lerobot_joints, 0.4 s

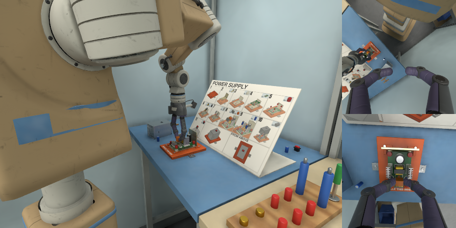R joints 102 -9 -122 70 -61 21 -76, 420 -51 61, 0 0 -100, -38 -92 0, 13, tips 0 -14 145, 0 16 146. L joints 148 17 -94 109 -83 56 124, 264 140 379, 0 0 -100, -51 86 0, 25, tips 0 21 130, 0 -20 130. Torso joints 540. Base. Camera -116 -484 350, 72 64 -27, 65 -76 -3
{"right_j1.pos": 101.7, "right_j2.pos": -9.1, "right_j3.pos": -122.0, "right_j4.pos": 69.8, "right_j5.pos": -61.2, "right_j6.pos": 21.1, "right_j7.pos": -76.3, "right_grip.pos": 10, "right_thumb_x.pos": 0.0, "right_thumb_y.pos": -14.2, "right_thumb_z.pos": 145.1, "right_index_x.pos": 0.0, "right_index_y.pos": 15.6, "right_index_z.pos": 146.0, "left_j1.pos": 148.5, "left_j2.pos": 17.4, "left_j3.pos": -94.1, "left_j4.pos": 109.3, "left_j5.pos": -83.5, "left_j6.pos": 56.3, "left_j7.pos": 123.7, "left_grip.pos": 20, "left_thumb_x.pos": 0.0, "left_thumb_y.pos": 20.9, "left_thumb_z.pos": 130.2, "left_index_x.pos": 0.0, "left_index_y.pos": -20.3, "left_index_z.pos": 130.4, "t1.pos": 539.5, "forward.pos": 0.0, "left.pos": 0.0, "turn_left.pos": 0.0}

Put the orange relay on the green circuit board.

{"right_j1.pos": 100.6, "right_j2.pos": -9.5, "right_j3.pos": -122.7, "right_j4.pos": 68.7, "right_j5.pos": -60.6, "right_j6.pos": 20.8, "right_j7.pos": -76.6, "right_grip.pos": 0, "right_thumb_x.pos": 0.0, "right_thumb_y.pos": -7.2, "right_thumb_z.pos": 143.1, "right_index_x.pos": 0.0, "right_index_y.pos": 2.6, "right_index_z.pos": 141.0, "left_j1.pos": 148.5, "left_j2.pos": 17.3, "left_j3.pos": -94.1, "left_j4.pos": 109.3, "left_j5.pos": -83.5, "left_j6.pos": 56.3, "left_j7.pos": 123.7, "left_grip.pos": 19, "left_thumb_x.pos": 0.0, "left_thumb_y.pos": 21.6, "left_thumb_z.pos": 130.2, "left_index_x.pos": 0.0, "left_index_y.pos": -20.6, "left_index_z.pos": 130.5, "t1.pos": 539.5, "forward.pos": -0.1, "left.pos": 0.0, "turn_left.pos": 0.0}
